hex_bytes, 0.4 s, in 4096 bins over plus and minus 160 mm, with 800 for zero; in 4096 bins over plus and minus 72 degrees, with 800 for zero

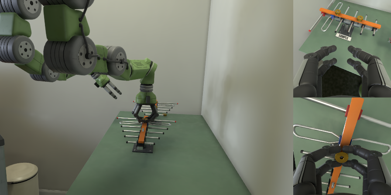R 5 340 1056, 0 100 -1, 98 1 21, 1, tips 19 -9 129, 18 8 130, -18 6 129, -18 -8 129. L -165 269 1357, 68 71 20, 29 -1 -96, 26, tips 18 21 147, 18 -21 147, -18 -21 147, -18 21 146. Base. Camera 444, 1 20 98, 100 -4 0

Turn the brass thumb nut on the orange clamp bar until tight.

8018008027FD80CD58DF080275C8348008DA8478008EC84380072D845800800800800800800CAA800800800800800800800800800800800800800800800
